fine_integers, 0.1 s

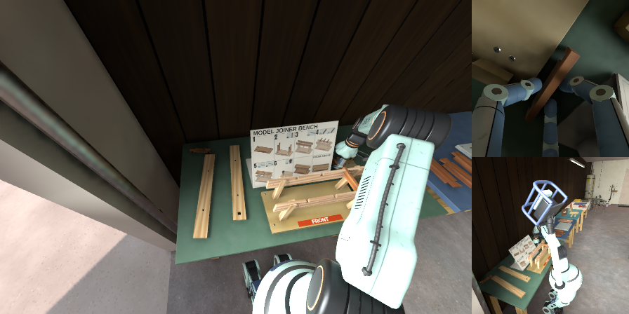R 447 -417 25, 1 0 -100, -6 100 -1, 27, tips 0 -22 146, 18 11 147, -19 11 146. Base. Head -10 52. Camera 47 197 709, 61 -11 -79, -17 -99 0
44683,-41676,2460,-919,31319,-75,2697,0,-2161,14631,1809,1059,14650,-1883,1117,14638,0,0,0,-1730,9060

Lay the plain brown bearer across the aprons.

44685,-41676,2461,-918,31319,-75,1930,0,-1760,14630,1406,807,14649,-1480,865,14637,7,0,0,-1730,9058
